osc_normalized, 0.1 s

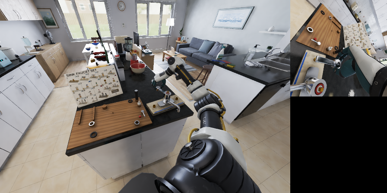R 456 -561 207, 17 -13 -98, 62 78 1, 27, tips 15 25 124, 23 68 125, 6 66 125, -10 43 56, -22 42 51. Base. Head -42 38. Camera 57 -64 624, 58 -52 -63, -67 -74 0

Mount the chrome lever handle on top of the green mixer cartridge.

[-0.066, -0.109, -0.020, 0.001, 0.008, 0.008, 0.75, 0.000, 0.000, 0.000, 0.000, 0.000, 0.000, 0.000, 0.000, 0.000, 0.000, 0.000, 0.000, 0.000, 0.000, 0.000, 0.000, 0.000, 0.000, 0.000, 0.000]
